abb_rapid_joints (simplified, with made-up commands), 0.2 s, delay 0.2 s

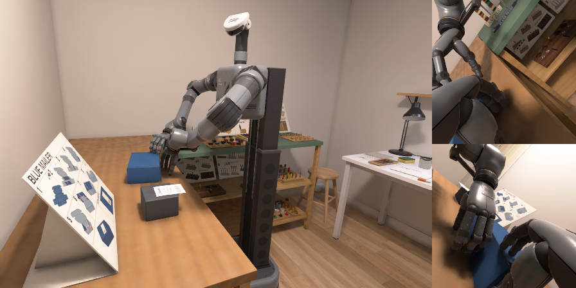R joints 30 80 -76 128 89 11 -39, 429 -118 68, 32 42 -85, 41 75 52, 64, tips 17 7 124, 27 87 124, 6 87 124, -16 87 121. L joints 48 55 -93 121 30 -27 6, 394 3 19, 21 -3 -98, -2 100 -4, 64, tips 17 -6 124, 27 -86 124, 6 -87 125, -16 -88 121. Torso joints 750. Base. Camera 520 1146 452, -29 -92 -25, -95 29 4
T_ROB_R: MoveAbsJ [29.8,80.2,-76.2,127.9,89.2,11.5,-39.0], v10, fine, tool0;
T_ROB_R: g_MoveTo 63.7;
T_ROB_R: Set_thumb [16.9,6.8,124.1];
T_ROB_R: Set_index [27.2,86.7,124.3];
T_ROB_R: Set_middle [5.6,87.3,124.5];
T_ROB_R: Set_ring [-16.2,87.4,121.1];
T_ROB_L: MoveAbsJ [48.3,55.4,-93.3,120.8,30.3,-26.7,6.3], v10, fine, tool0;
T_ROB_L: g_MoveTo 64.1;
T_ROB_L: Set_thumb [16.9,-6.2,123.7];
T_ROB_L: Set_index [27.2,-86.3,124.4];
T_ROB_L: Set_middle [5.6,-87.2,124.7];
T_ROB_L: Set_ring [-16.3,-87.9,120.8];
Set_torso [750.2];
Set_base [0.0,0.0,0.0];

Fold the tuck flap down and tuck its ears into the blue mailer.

T_ROB_R: MoveAbsJ [30.4,79.0,-76.5,126.2,91.6,8.5,-40.6], v50, fine, tool0;
T_ROB_R: g_MoveTo 48.5;
T_ROB_R: Set_thumb [16.8,6.7,124.1];
T_ROB_R: Set_index [27.2,85.7,125.3];
T_ROB_R: Set_middle [5.6,75.5,125.6];
T_ROB_R: Set_ring [-16.1,87.6,121.1];
T_ROB_L: MoveAbsJ [48.9,55.0,-93.1,120.0,31.1,-26.6,6.4], v20, fine, tool0;
T_ROB_L: g_MoveTo 63.4;
T_ROB_L: Set_thumb [16.3,-6.0,123.8];
T_ROB_L: Set_middle [5.6,-87.4,124.7];
T_ROB_L: Set_ring [-17.0,-94.6,121.1];
Set_torso [749.4];
Set_base [0.2,0.0,0.0];
